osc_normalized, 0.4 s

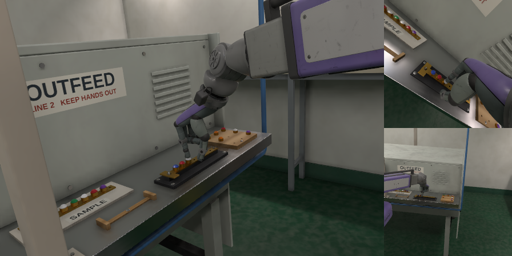R 653 -208 47, -4 0 -100, 100 -1 -4, 8, tips 15 29 122, 15 67 123, 6 36 87, -9 32 78, -18 32 70. Base. Camera 245 286 294, 61 -74 -28, -79 -61 -9

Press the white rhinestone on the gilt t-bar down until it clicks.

[-0.004, 0.007, -0.074, 0.007, 0.001, 0.000, 0.82, 0.000, 0.000, 0.000, 0.000, 0.000, 0.000, 0.000, 0.000, 0.000, 0.000, 0.000, 0.000, 0.000, 0.000, 0.000, 0.000, 0.000, 0.000]
